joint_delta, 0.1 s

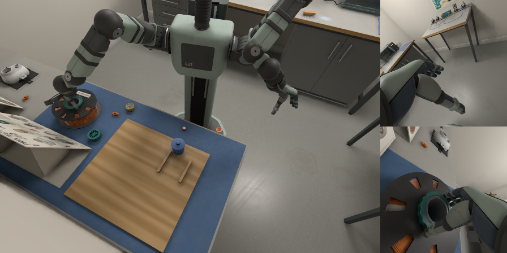R joints 132 9 -34 96 23 -45 86, 375 -533 903, 0 1 -100, -68 -73 0, 79, tips 12 -6 105, 18 86 105, 3 85 105, -11 80 102. L joints 170 21 20 132 82 -34 92, 330 380 1041, 25 16 -96, 54 -84 0, 81, tips 13 10 103, 18 -89 104, 3 -89 105, -11 -90 102. Torso joints 661. Base. Camera 900 116 1631, -57 -10 -82, -20 98 2

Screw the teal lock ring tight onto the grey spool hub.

R446556522363567302629485t502537500i498479503m500489500r500500500 L501499501501500499500500 B500500500
